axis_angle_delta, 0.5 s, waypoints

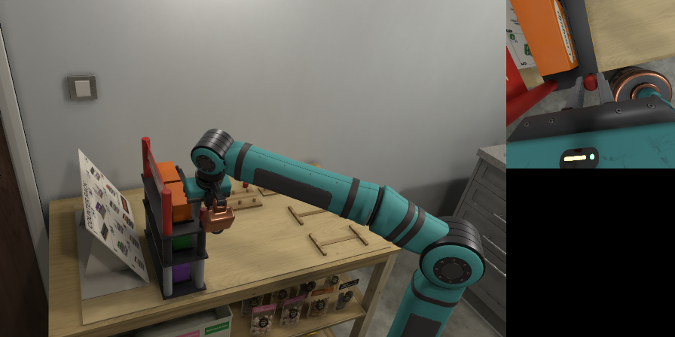R 423 453 308, 26 3 -97, 12 -99 0, 24. Camera -411 613 985, 80 -28 -53, -26 -96 10

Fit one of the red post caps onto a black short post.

position: 0.1 0.1 -1.4; gripper: 1.6
